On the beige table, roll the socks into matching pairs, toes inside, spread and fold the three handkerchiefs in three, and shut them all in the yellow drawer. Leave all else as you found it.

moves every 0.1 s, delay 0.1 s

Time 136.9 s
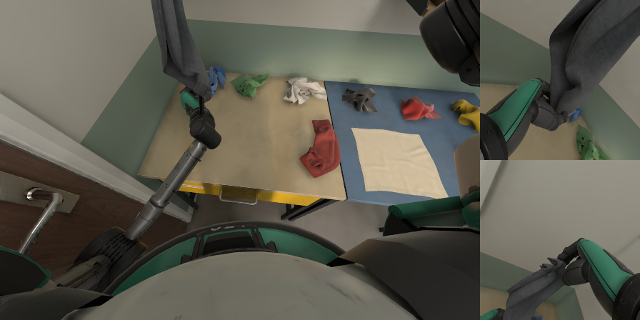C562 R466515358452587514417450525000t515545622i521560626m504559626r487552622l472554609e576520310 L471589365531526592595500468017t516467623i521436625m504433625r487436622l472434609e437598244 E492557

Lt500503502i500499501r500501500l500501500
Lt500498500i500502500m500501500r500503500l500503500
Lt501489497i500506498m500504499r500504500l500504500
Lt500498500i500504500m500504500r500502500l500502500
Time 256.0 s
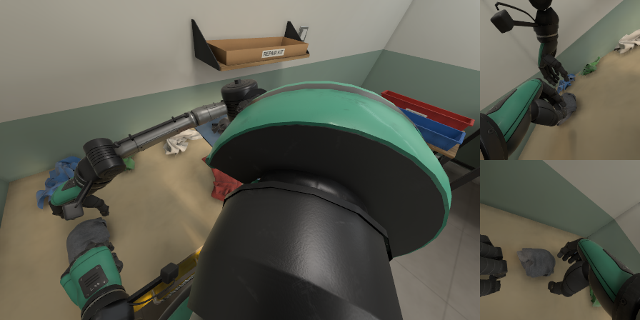C545 R405608295491600499402491482057t515511624i521582626m504583625r487583622l472586609e500548351 L427616272456582536563557448002t515462624i521445626m504445626r487444621l472442609e487605161 E429543

hold
hold
hold
hold
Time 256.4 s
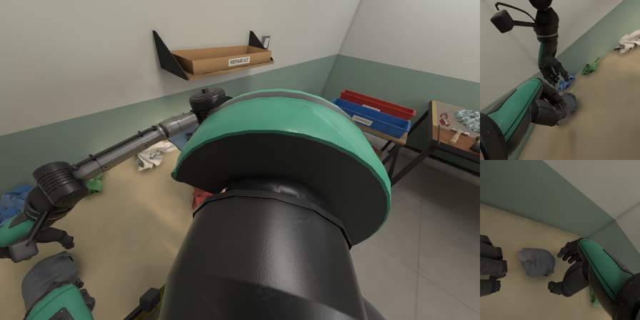C543 R398609283492600498405491470057t515511624i521582626m504583625r487583622l472586609e486549349 L423617263452582531569557456002t515462624i521445626m504445626r487444621l472442609e495606159 E422542

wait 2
E504501
E520504
E547508
E580514
E612520
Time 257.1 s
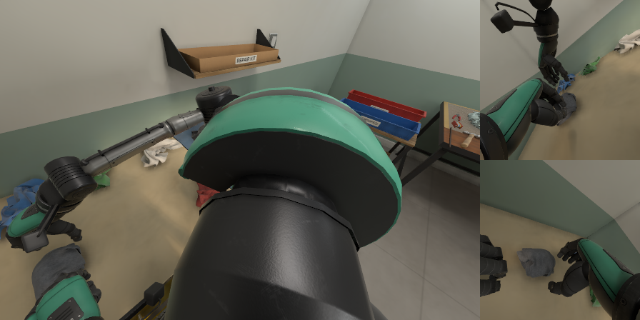C544 R402608289492600498403491476057t515511624i521582626m504583625r487583622l472586609e494549350 L425616268454582534566557452002t515462624i521445626m504445626r487444621l472442609e491606160 E426543

E638525
E655528
E664530
E662529
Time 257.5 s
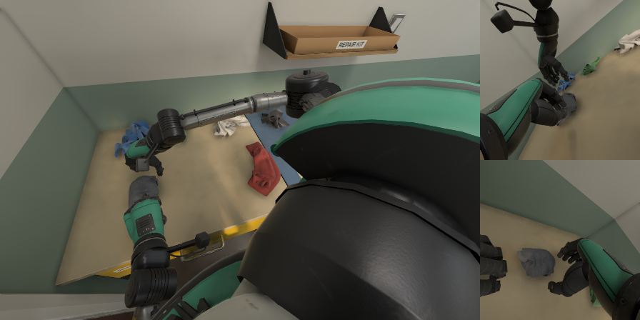C551 R443606331492600502404491526057t515511624i521582626m504583625r487583622l472586609e554546340 L454614301476582552534557426002t515462624i521445626m504445626r487444621l472442609e459603175 E455548

E651527
E630524
E602519
E568512
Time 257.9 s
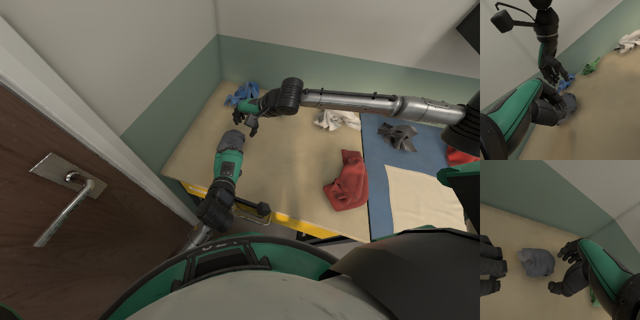C559 R516603348495600507439491579057t515511624i521582626m504583625r487583622l472586609e609544289 L506611318512582556483557420002t515462624i521445626m504445626r487444621l472442609e434601214 E491555

hold
hold
hold
hold
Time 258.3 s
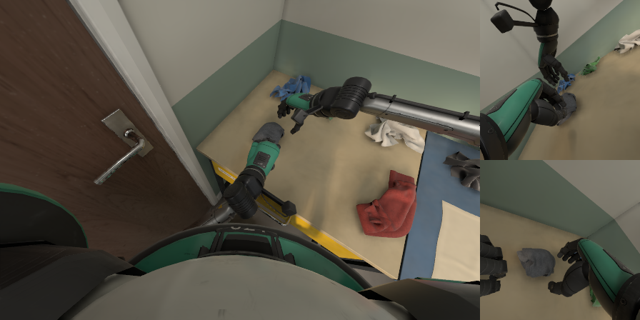C561 R542603342497600508458491591057t515511624i521582626m504583625r487583622l472586609e619543263 L526611315525582552465557426002t515462624i521445626m504445626r487444621l472442609e432600230 E505557

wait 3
B500499498
B499497490
B498493480
B497489469
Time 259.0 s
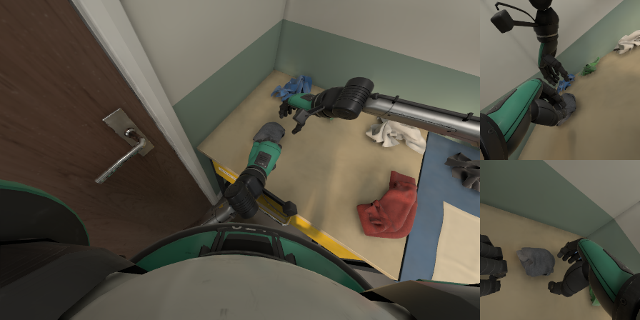C562 R543603342497600508459491591057t515511624i521582626m504583625r487583622l472586609e620543263 L526611315525582552465557426002t515462624i521445626m504445626r487444621l472442609e432600230 E505557

B496486459
B495483449
B494480441
B494478434
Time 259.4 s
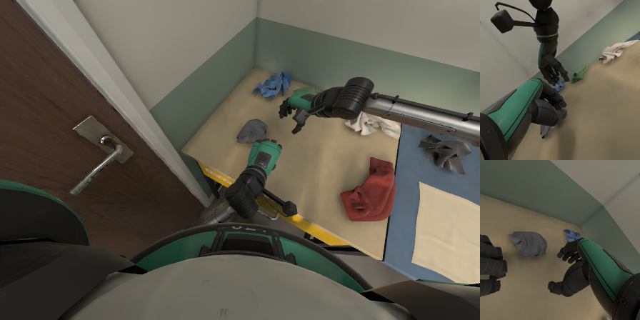C562 R543603342497600508459491591057t515511624i521582626m504583625r487583622l472586609e620543263 L526611315525582552465557426002t515462624i521445626m504445626r487444621l472442609e432600231 E505557

B493476427
B492474422
B491472418
B491471415
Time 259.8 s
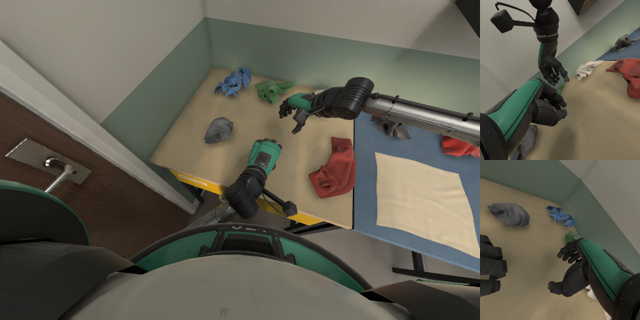C562 R543603342497600508459491591057t515511624i521582626m504583625r487583622l472586609e620543262 L526611315525582551465557426002t515462624i521445626m504445626r487444621l472442609e432600230 E505557

B491471413
B491471414
B491472416
B491473419
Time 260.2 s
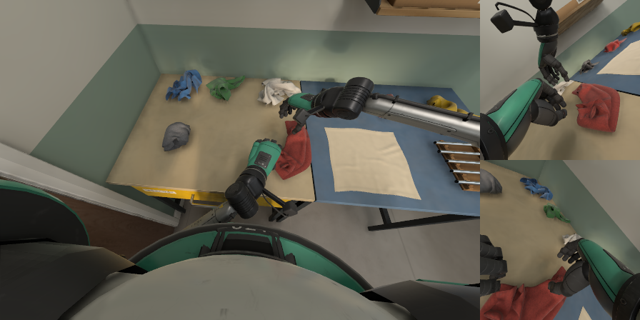C562 R542603342496600508459491591057t515511624i521582626m504583625r487583622l472586609e619543263 L526611315525582552465557426002t515462624i521445626m504445626r487444621l472442609e432600231 E505557

B491474423
B493476428
B494478435
B495481443
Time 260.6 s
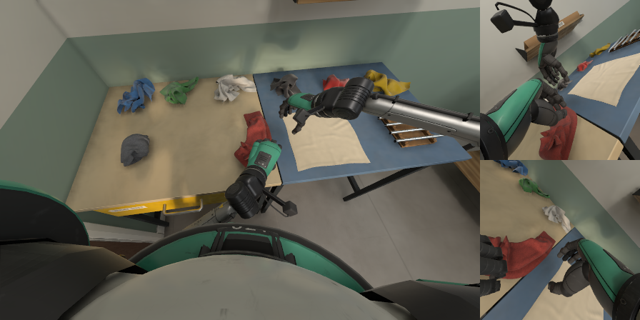C561 R542603342496600508459491591057t515511624i521582626m504583625r487583622l472586609e619543263 L526611315525582552465557426002t515462624i521445626m504445626r487444621l472442609e432600231 E505557

B495483452
B496487461
B497490472
B499494483
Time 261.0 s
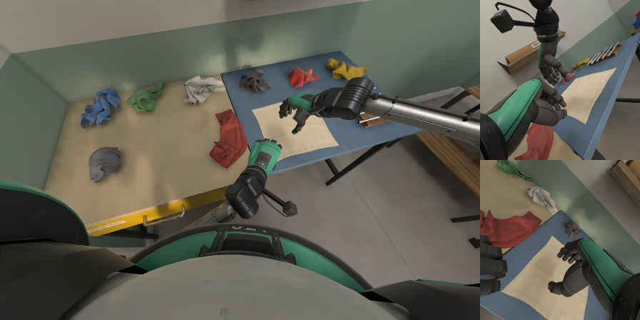C561 R542603342496600508459491591057t515511624i521582626m504583625r487583622l472586609e619543263 L526611315525582552465557426002t515462624i521445626m504445626r487444621l472442609e432600231 E505557

hold
hold
hold
hold
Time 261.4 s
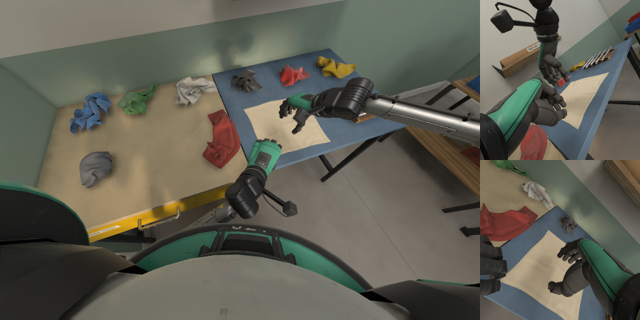C561 R542603342496600508459491591057t515511624i521582626m504583625r487583622l472586609e619543263 L526611315525582552465557426002t515462624i521445626m504445626r487444621l472442609e432600231 E505557

hold
hold
R500500500
hold
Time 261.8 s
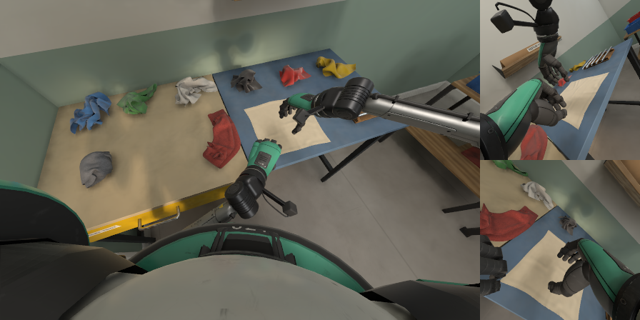C561 R543603342497600508459491591057t515511624i521582626m504583625r487583622l472586609e619543263 L526611315525582552465557426002t515462624i521445626m504445626r487444621l472442609e432600231 E505557

hold
hold
L497499501499500500500m500499500
L483493505496500502500t500506500i500494500m500494500r500494500l500495500
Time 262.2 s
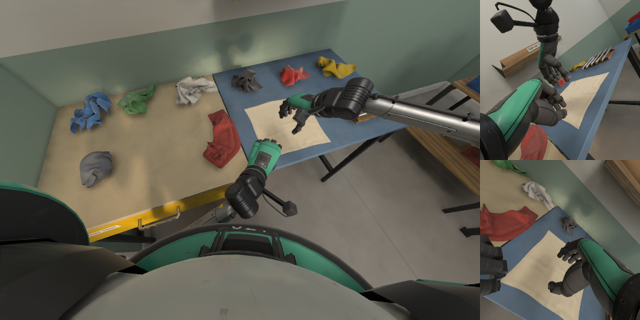C561 R543603342497600508459491591057t515511624i521582626m504583625r487583622l472586609e620543263 L526611315525582551465557426002t515462624i521445626m504445626r487444621l472442609e432600231 E505557

L467487509492500504500t500502500i500498500m500497500r500497500l500498500
L458485511489500505500t500507500i500493500m500493500r500493500l500493500
L457487511488500506500t500502500i500498500m500498500r500498500l500498500
L459491511489500506500t500507500i500493500m500493500r500493500l500493500
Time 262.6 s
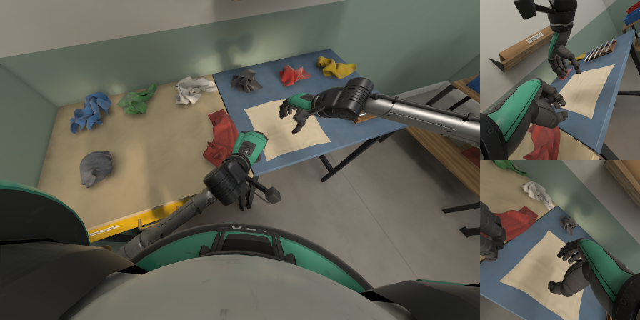C561 R543603342497600508459491591057t515511624i521582626m504583625r487583622l472586609e620543263 L513606318521589542462546420012t515467624i521440626m504439626r487439621l472436609e425598235 E505557

L460494511489500506500t500502500i500499500m500499500r500498500l500499500e471487520
L460498511489500506500t500507500i500494500m500494500r500494500l500494500
L460501511488500506500t500502500i500498500m500499500r500499500l500499500
L460504510488500505500t500507500i500493500m500493500r500494500l500493500
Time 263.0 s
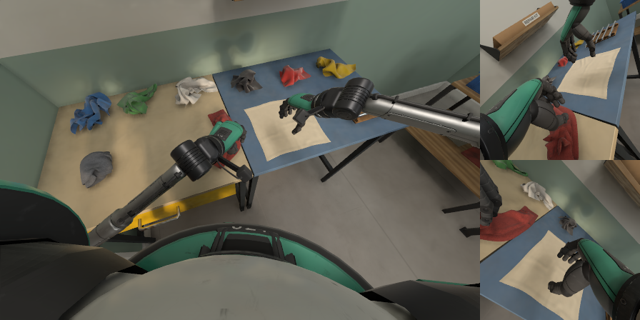C561 R543603342497600508459491591057t515511624i521582626m504583625r487583622l472586609e620543263 L496605322513595527458530414023t515472624i521435626m504434626r487434621l472432609e413593243 E505557

L461507510489500505500t500501500i500499500m500499500r500499500l500499500
L461510510489500506500t500506500i500494500m500494500r500494500l500494500
L465511509490500505500t500510500i500490500m500490500r500490500l500490500
L477507506493500503500t500515500i500485500m500485500r501487500l500485500
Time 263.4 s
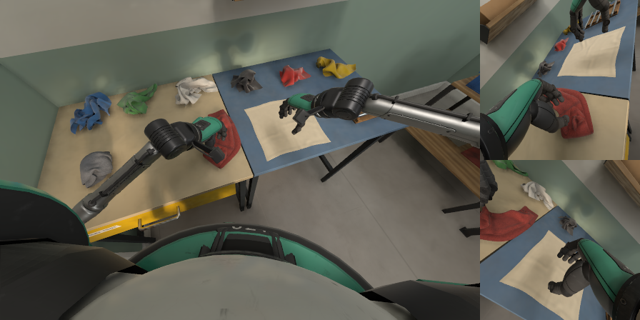C561 R543603342497600508459491591057t515511624i521582626m504583625r487583622l472586609e620543263 L480608325506599512457513411033t515477624i521429626m504429626r487429621l472427609e403587246 E505557

Lt500518500i500483500m500483500r501485501l501485499
L499500500t500516500i500485500m500485500r500484500l501489498
hold
Ll500496499
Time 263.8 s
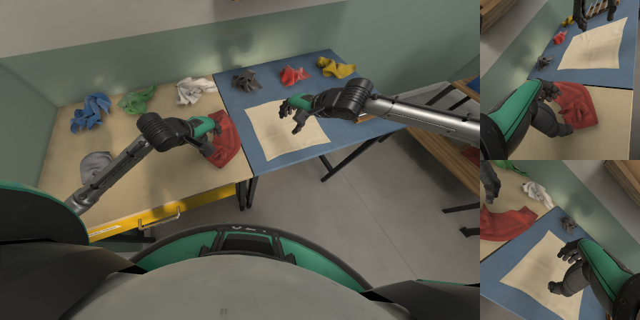C561 R543603342497600508459491591057t515511624i521582626m504583625r487583622l472586609e620543263 L476609326504600508456509410073t515497625i521409626m504409626r488409622l473409608e400584247 E505557

Ll499497499
hold
L500501501
hold
hold
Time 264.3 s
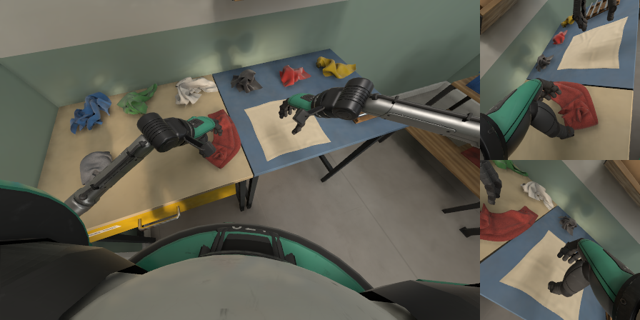C561 R543603342497600508459491591057t515511624i521582626m504583625r487583622l472586609e620543263 L476609326504600508456509410078t515500625i521407626m504407626r487406622l472405607e400584247 E505557

hold
L502512505498498502500t500499500r500501500l500501500
L503523510496495503500t500493500i500502500m500502499r500503500l500502501
L504528510494494503500t500499500i500499500m500500499
L503526507495494502500t500492500i500504500m500503499
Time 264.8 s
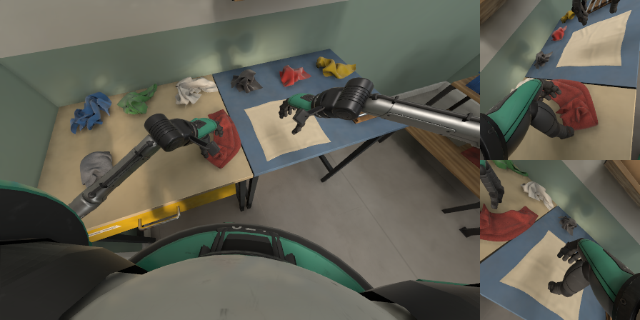C561 R543603342497600508459491591057t515511624i521582626m504583625r487583622l472586609e620543263 L477614328502600505459505409076t515498625i521407626m504407626r487407622l472406607e403586249 E505557

L502524504497497501500t500501500i500501500m500501500
L501522501t500495500m500502500
L499518499t500503500m500500501
L500513499
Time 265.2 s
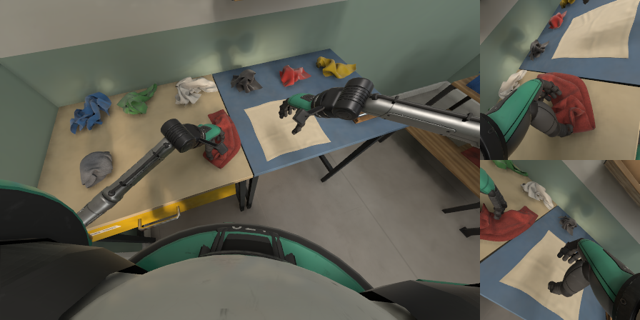C561 R543603342497600508459491591057t515511624i521582626m504583625r487583622l472586609e619543263 L477624330500600500464500407070t515495625i521409626m504409625r487409622l472407608e407589249 E505557

L500507500
hold
hold
Lt500499500i500501500m500503500r500503500l500502501
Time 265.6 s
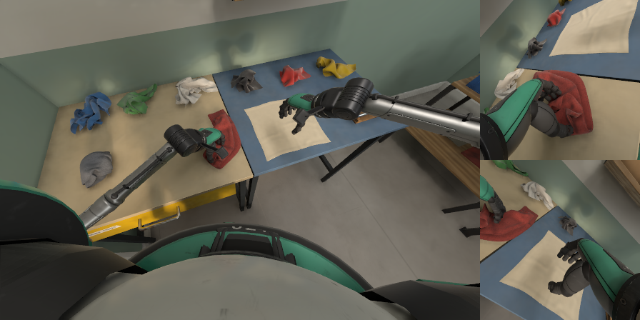C561 R543603342497600508459491591057t515511624i521582626m504583625r487583622l472586609e620543263 L477628330500600500464500407072t515497625i521409626m504409626r487409622l472407608e407589248 E505557

Li500499500m500501500r500505500l500504501
Lt501491500i500504500m500502499
Lt500498500i500503500m500501500r501500500l501500500
Lt500493500i500504500m500503500r500502500l500502500
Lt500503500i500501500m500501500r500498500l501500500
Lt500500499i500501500m500502500r500501500l500502500
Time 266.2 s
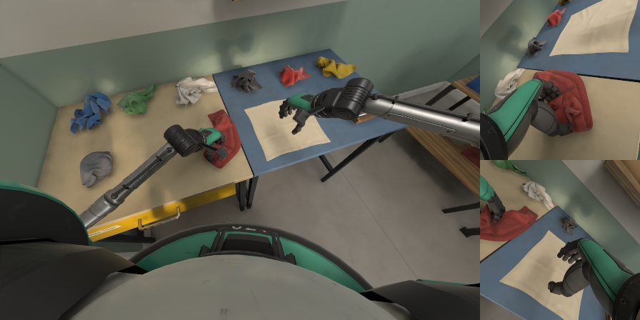C561 R543603342497600508459491591057t515511624i521582626m504583625r487583622l472586609e620543263 L477628330500600500464500407063t515491625i521413626m504413625r488414622l473412609e407589248 E505557

Lt500499500m500501500r500504500l500503500
Lt500491500i500503500m500502500
Lt500499500i500499500m500501500r500501500l499500500
Lt500494500i500502500m500502500r500502500l500502500
Lt500501500m500502500r500501500l500501500
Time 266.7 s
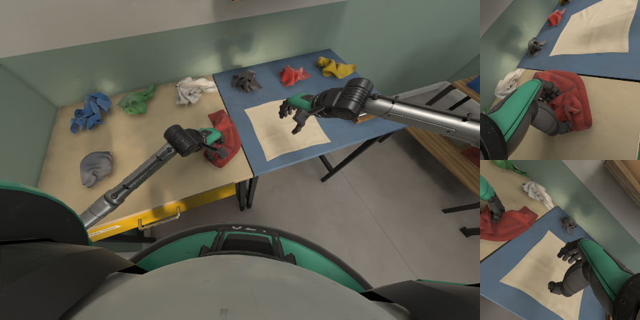C561 R543603342497600508459491591057t515511624i521582626m504583625r487583622l472586609e620543263 L477628330500600500464500407057t515487625i521414626m504415625r488417622l473416609e407589248 E505557

Li500504500m500503500r500501500l500501500
Lt500497500i500501500m500501500r500503500l500502500
Lt501490499i500503500m500502500
Lt500499500i500504500m500503500r500502500
Lt500496500i500503500r500504500l500503500
Lt499504500i500502500r499500500l499500500
Lt499500500i500502500m500503500r500502500l500502500
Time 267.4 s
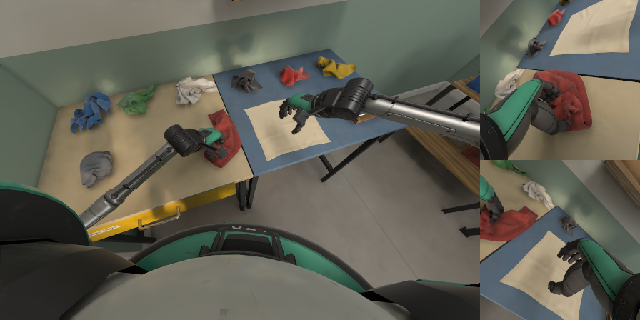C561 R543603342497600508459491591057t515511624i521582626m504583625r487583622l472586609e620543263 L477628330500600500464500407048t515483624i521419626m504419625r488421622l473419609e407589248 E505557

Lt500498500m500501500r500503500l500504500
Lt501491499i500504499m500502499r500504500
Lt500499500i500502500m500501500r500502500l500502500
Lt500494499i500505499m500504499r500504500l500503500
Lt500501500i500502500m500502500r500501500l500501500
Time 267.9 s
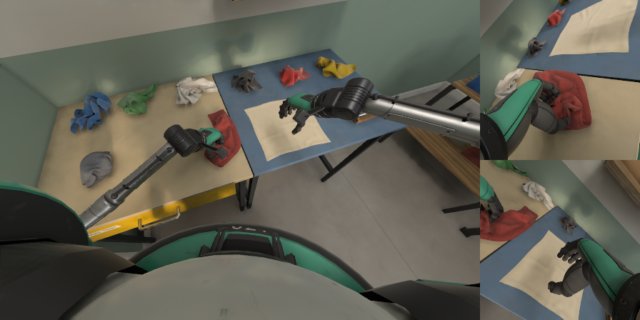C561 R543603342497600508459491591057t515511624i521582626m504583625r487583622l472586609e620543263 L477628330500600500464500407042t515480624i521423625m504422625r487425622l472423609e407589248 E505557

Lt500498500m500501500r500503500l500502500
Lt500491499i500504500m500502500r500502500l500502500
Lt500499500i500504500m500504500
Lm500504500
Lt500502500i500499500m500499500r500503500l500503500
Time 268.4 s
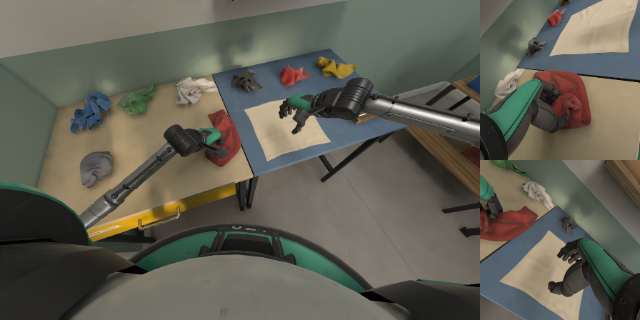C561 R543603342497600508459491591057t515511624i521582626m504583625r487583622l472586609e620543263 L477628330500600500464500407033t515475624i521428625m504426625r487428622l472426609e407589248 E505557

Lt500494500i500502500m500499500
Lt500498500i500504500m500504500
Li500504500m500504500
Lm500504500
Lt500498500m500499500r500503500l500503500
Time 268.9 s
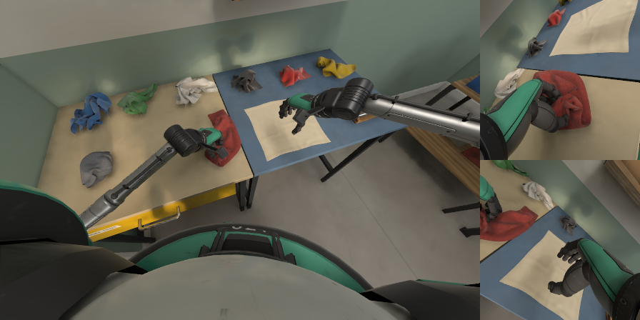C561 R543603342497600508459491591057t515511624i521582626m504583625r487583622l472586609e620543263 L477628330500600500464500407030t515475624i521431625m504429625r488431622l472429609e407589248 E505557

Lt501492499i500503500m500501500
Lt500500501i501500500r500501500l500501500
Lt500495499i500503499m500503499r500503500l500503500
Lt499501500i500502500m500502500r500501500l500501500
L501500500t500499500i499500500m500500501r500502500l500502500
Lt500492498i500503499m500501500r500501500l500501500
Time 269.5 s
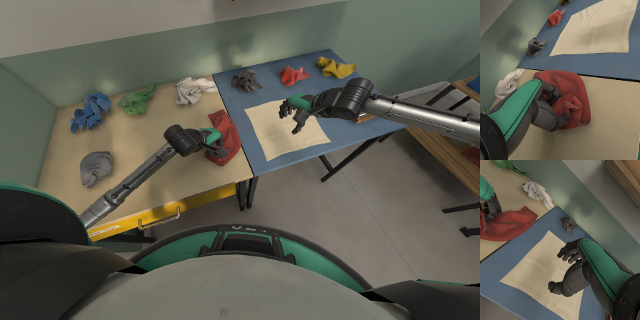C561 R543603342497600508459491591057t515511624i521582626m504583625r487583622l472586609e620543263 L477628330500600500464500407024t515471624i521434625m504431625r487435622l472433609e407589248 E505557

Lt500500501i500501500m500502500r500499500l500499500
Lt500498499r500502500l500502500
Lt501494498i500503499m500503499r500503500
Lt500499500i500503500m500504500r500502500l500502500
Lt500502501i500499501m500501500r500502500l500502500
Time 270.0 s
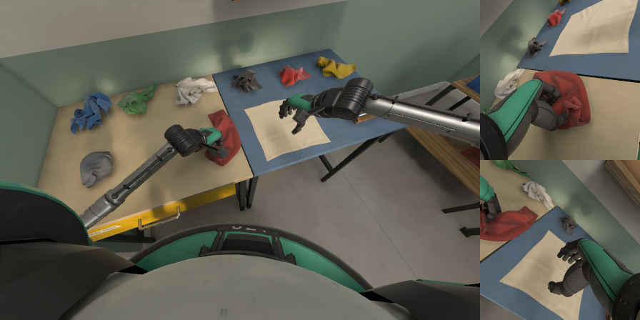C561 R543603342497600508459491591057t515511624i521582626m504583625r487583622l472586609e620543263 L477628330500600500464500407017t516467623i521436624m504433625r487437622l472435609e408589248 E505557

Lt500496499i500502500m500501500
Lt500501501i500501500m500502500r500499500l500499500
Lt500497499i500503499r500503500l500502500
Lt500490498i500506499m500504499
Lt499500500i500499500m500501500r500501500l500501500
Lt500496499i500501500m500502499r500502500l500502500
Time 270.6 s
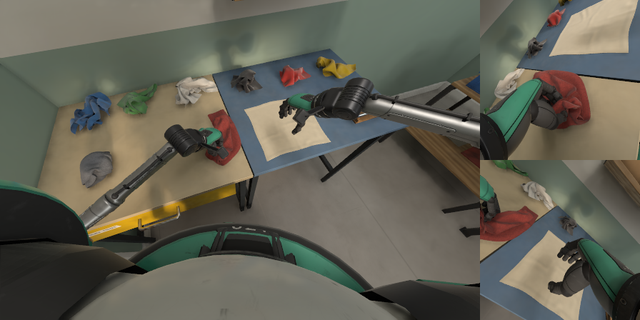C561 R543603342497600508459491591057t515511624i521582626m504583625r487583622l472586609e620543263 L477628330500600500464500407011t516464623i521440625m504436625r487440622l472437609e408589248 E505557

Lt499503501i500500501m500502500r500500499l501500500
Lt500499500i500501500m500501500r500502500l500502500
Lt501491497i500504498m500503499r500502500
Lt500500501i500501500m500502500r500499500l500499500
Lt500498500i500502500r500502500l500502500
Lt500491497i500506499m500503499
Lt499501500i500501500m500502500r500499500l500499500
Lt500497500i500501500r500502500l500502500
Lt499504501r500501500l500501500
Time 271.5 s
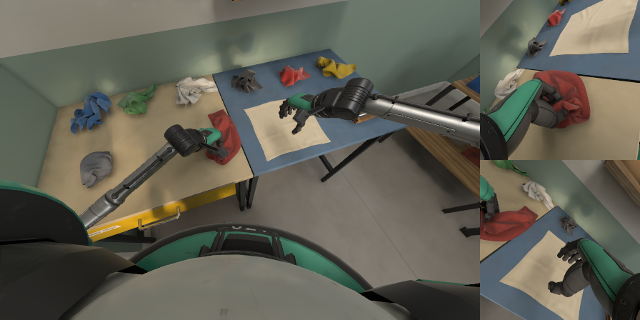C561 R543603342497600508459491591057t515511624i521582626m504583625r487583622l472586609e620543263 L477628330500600500464500407010t515464624i521441625m504439625r487441622l473439609e408589248 E505557

L500500501t500499500r500504500l500503500
Lt501490497i500506499m500504499r500504499l500503500
Lt500499500i500501500m500501500r500501499l500501500
Lt500491498i500504499m500503499r500502500l500501500
Lt499502501i500502500m500502500r500503500l500503500
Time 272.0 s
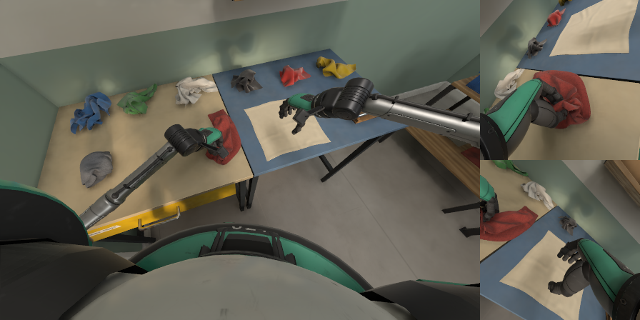C561 R543603342497600508459491591057t515511624i521582626m504583625r487583622l472586609e620543263 L477628330500600500464500407008t516464624i521441625m504440625r487444622l472443609e408590249 E505557

Li500505500m500505500r500505500l500506500
Lm500505500r501506500l500506500
Li500507500m500506500r501506500l500506500
Lt500499499i500507499m500506499r500505500
Li500508498m500507499
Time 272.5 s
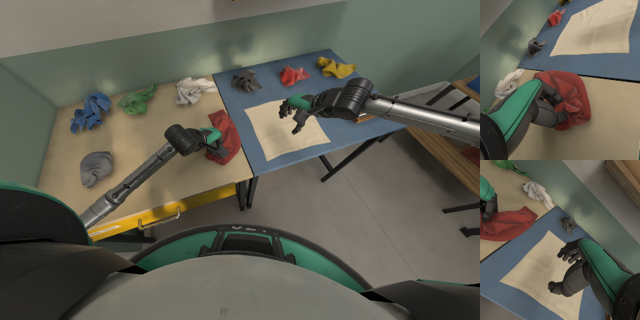C561 R543603342497600508459491591057t515511624i521582626m504583625r487583622l472586609e620543263 L477628330500600500464500407008t515467625i521444627m504445626r488450622l472449610e408590249 E505557

Li500507498m500507499r500502499
Lt500495499i499504499m500502499
Lt500486497i499506498m500502498
Lt501477494i498511496m501504497
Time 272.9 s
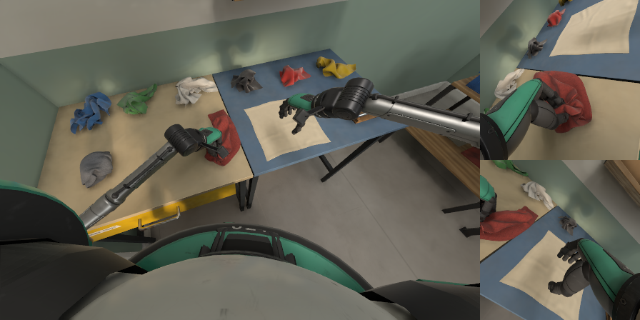C561 R543603342497600508459491591057t515511624i521582626m504583625r487583622l472586609e620543263 L477628330500600500464500407006t515470625i522449626m504449626r487453622l472451610e408590249 E505557

Lt502471490i498514494m501507496
Li498515493m501508496
Lt502472489i499516493
L500500500
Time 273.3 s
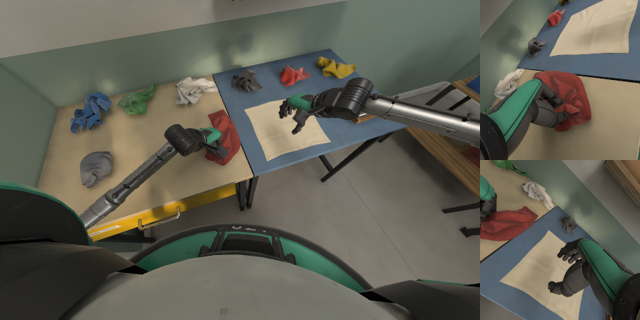C561 R543603342497600508459491591057t515511624i521582626m504583625r487583622l472586609e620543263 L477628330500600500464500407004t515467625i519448626m504448626r487453622l472452610e408590249 E505557

Lt503473490i501516494
hold
L498495498501500500500
L497487496502501499500m501509496
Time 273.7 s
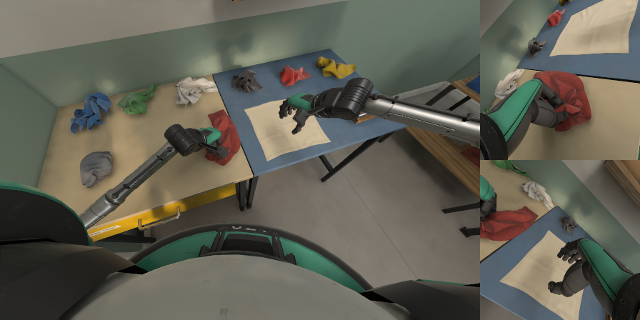C561 R543603342497600508459491591057t515511624i521582626m504583625r487583622l472586609e620543263 L477627330500600500464500407004t515467625i521449626m504448626r487453622l472452610e408590249 E505557

L495483493503502499500
L494483493503502499500
L494485492504503498500
L494487492504503498500t502472489
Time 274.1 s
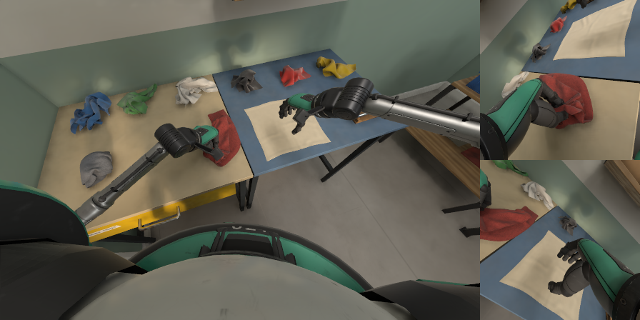C561 R543603342497600508459491591057t515511624i521582626m504583625r487583622l472586609e620543263 L476621328502600504461504408004t515467625i521449626m505449626r487453622l472452610e404587246 E505557

L493488491504503498500
L493489490503503498500
L491491490503503498500
L491493490504503499500
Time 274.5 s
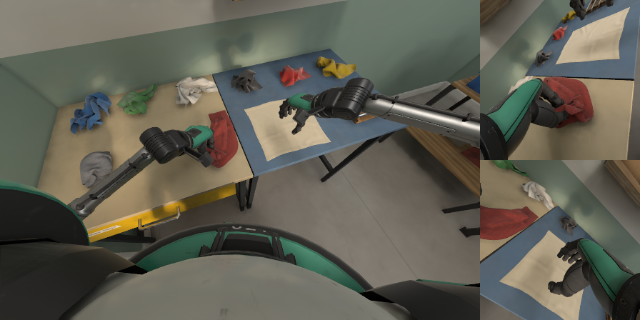C561 R543603342497600508459491591057t515511624i521582626m504583625r487583622l472586609e620543263 L473617324505599509457511410004t516467625i521449626m505449626r487453622l472452610e398583242 E505557

L494495492503503499500
hold
hold
L500500500
